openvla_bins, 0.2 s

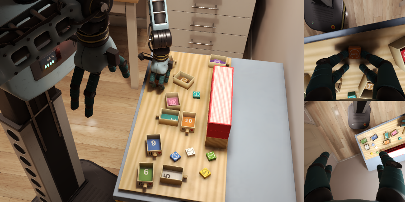R -108 -28 780, 0 67 74, 53 -63 56, 112, tips 19 -66 131, 19 66 131, -19 66 131, -19 -66 131. L 34 -76 1466, 0 67 75, 36 -70 62, 26, tips 19 21 131, 19 -21 131, -19 -20 131, -19 20 131. Base. Camera 1873, -1 -67 -74

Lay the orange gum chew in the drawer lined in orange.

128 128 128 128 128 128 255 128 128 128 128 128 128 128 128 128 128 128 128 128 127 126 128 128 128 25 128 128 128 128 128 128 128 128 128 128 128 128 128 128 128
